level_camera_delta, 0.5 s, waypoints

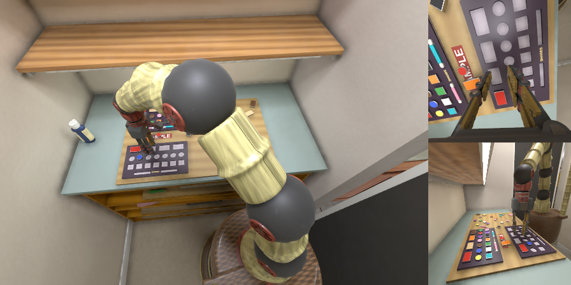R -278 710 441, -1 100 0, -9 0 -100, 36. Camera 776, 0 84 55, 100 0 0

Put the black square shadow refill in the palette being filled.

R597501560500535499500
